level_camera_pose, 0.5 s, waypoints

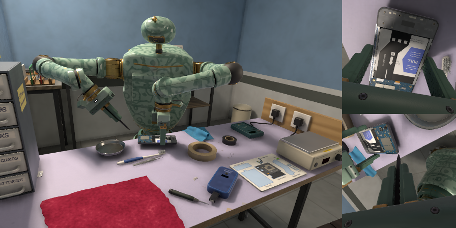R -203 313 786, 67 74 6, -74 67 2, 5. L -18 389 780, 0 100 -1, 10 -1 -100, 74. Base. Camera 419, 2 34 94, 100 -5 0
R449578447567574506426567502005 L496597445500600499510499400074 B500500500

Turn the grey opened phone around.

R449578447567574506426567502000 L495601446500600499525499403071
